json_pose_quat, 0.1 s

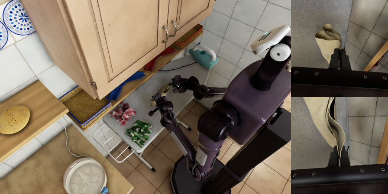R 516 -53 1058, 71 1 -70, 70 6 71, 4. L 502 101 1056, 69 -33 -65, 70 5 71, 4. Base. Camera -28 653 2140, 44 -38 -81, -67 -74 -2
{"right": {"position": [0.516, -0.053, 1.058], "rotation": [0.276, 0.632, 0.672, 0.269], "gripper": 0.004}, "left": {"position": [0.502, 0.101, 1.056], "rotation": [0.389, 0.669, 0.613, 0.157], "gripper": 0.004}, "base": [0.000, 0.000, 0.000]}

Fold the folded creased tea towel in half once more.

{"right": {"position": [0.518, -0.053, 1.057], "rotation": [0.275, 0.633, 0.672, 0.268], "gripper": 0.000}, "left": {"position": [0.503, 0.101, 1.055], "rotation": [0.388, 0.670, 0.614, 0.156], "gripper": 0.000}}
